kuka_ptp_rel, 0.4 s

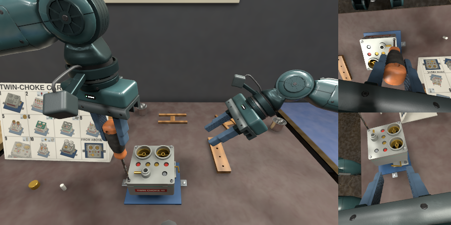R joints 95 62 -94 114 125 -55 -49, 415 -118 219, 1 72 -70, 100 0 1, 43. L joints 112 37 -83 119 115 -99 -113, 335 110 295, 0 0 -100, 30 95 0, 31. Torso joints 377. Base. Head 0 37. Camera 116 0 520, 80 0 -60, 0 -100 0

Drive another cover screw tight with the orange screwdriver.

R: PTP_REL {A1 -0.04, A2 0.06, A3 -0.02, A4 0.06, A5 -0.03, A6 0.05, A7 -0.03}
L: PTP_REL {A1 6.72, A2 -0.34, A3 -7.36, A4 -0.22, A5 3.02, A6 4.71, A7 48.91}
L: GRIP(0.0)
